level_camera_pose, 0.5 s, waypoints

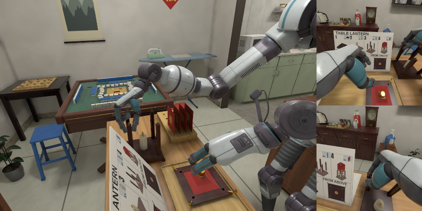R -130 379 577, 10 89 -45, -98 2 -18, 5, tips 21 40 153, 24 73 155, 9 56 79. L 131 368 382, -27 84 48, 87 1 49, 57, tips 22 -20 153, 30 -97 154, 5 -97 154. Camera 576, -1 44 90, 100 3 0
R467595394510589455402502482005t500500500i500500500m500500500 L533592346473584548587501549057t500500500i500500500m500500500

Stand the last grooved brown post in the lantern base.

R467597394510589455402502482000t501509498i502491497m500499500 L533592345473584548587501549057
